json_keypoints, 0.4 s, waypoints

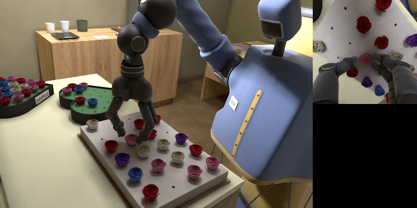R 622 138 860, -1 1 -100, -84 54 2, 37, tips 0 -30 177, 15 29 178, -15 29 178. Base. Camera 750 730 1256, -28 -85 -44, -96 28 8
{"arm": {"points": [623.2, 136.9, 979.6, 645.5, 123.0, 859.1, 597.9, 153.8, 860.1], "thumb": [0.0, -30.2, 176.9], "index": [15.2, 28.9, 177.8], "middle": [-15.2, 29.1, 178.3]}, "base": [0.0, 0.0, 0.000]}

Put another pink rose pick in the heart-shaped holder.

{"arm": {"points": [622.7, 136.5, 969.1, 645.2, 122.7, 848.6, 597.4, 153.6, 849.6], "thumb": [0.0, -30.2, 176.8], "index": [15.2, 29.1, 177.8], "middle": [-15.2, 28.6, 178.2]}, "base": [-0.1, 0.1, 0.000]}
